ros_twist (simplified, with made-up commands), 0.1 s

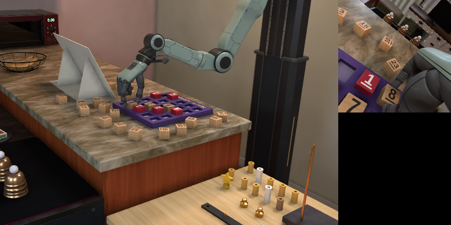R 716 -90 50, 0 0 -100, 100 -1 0, 21, tips 19 29 149, 20 85 150, 8 53 90, -13 49 80. Base. Camera 1623 1278 585, -59 -73 -33, -78 62 4

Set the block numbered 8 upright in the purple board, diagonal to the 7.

twist: {linear: {x: 0.002, y: -0.003, z: -0.005}, angular: {x: 0.00, y: 0.00, z: 0.00}}
gripper: {position: 0.015}
thumb: {thumb_x: 0.000, thumb_y: 0.000, thumb_z: 0.000}
index: {index_x: 0.002, index_y: -0.025, index_z: 0.001}
middle: {middle_x: 0.000, middle_y: 0.000, middle_z: 0.000}
ring: {ring_x: 0.000, ring_y: 0.000, ring_z: 0.000}
cmd_vel: {linear: {x: 0.000, y: 0.000}, angular: {z: 0.00}}
